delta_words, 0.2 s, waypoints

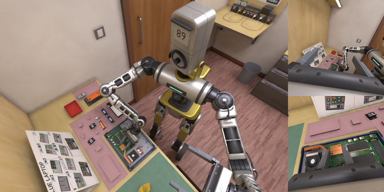R -159 980 327, -57 67 -48, -65 0 76, 37. L 105 490 99, -82 7 57, 58 3 82, 110. Base. Camera 1020, -2 80 60, 100 3 0

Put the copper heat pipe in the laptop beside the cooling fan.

R right 1 down 2 away 1 close 10 B500500500
